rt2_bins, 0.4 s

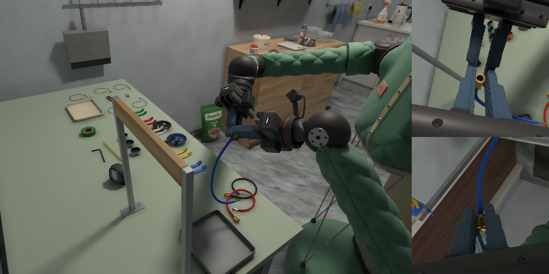R 665 347 317, 3 86 -52, -60 -40 -70, 13. L 645 354 330, 78 -47 -41, -60 -39 -70, 13. Camera 667 927 687, 9 -83 -55, -99 -15 5

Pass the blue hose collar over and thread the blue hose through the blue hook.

0 128 128 128 128 128 128 191 128 128 128 128 128 128 255
